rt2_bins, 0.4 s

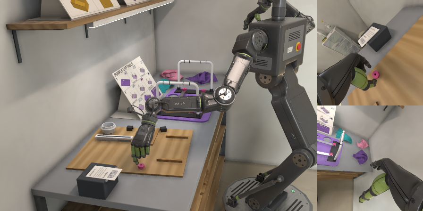R 352 -343 411, -1 0 -100, 100 -1 -1, 96, tips 15 -12 123, 21 106 124, 4 106 125, -13 107 122, -28 104 102. L 162 808 57, 0 0 -100, 32 -95 0, 25, tips 15 -19 124, 15 -75 125, 6 -43 74, -10 -41 66, -22 -39 59. Base. Camera -748 1549 742, 68 -64 -36, -70 -71 -5

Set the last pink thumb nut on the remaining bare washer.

0 128 128 128 128 128 128 0 128 128 128 128 128 128 128 128 128 128 128 128 128 128 128 128 128 109 128 128 130 189 128 128 128 128 128 128 128 128 128 128 128 128 128 128 128 128 128 128
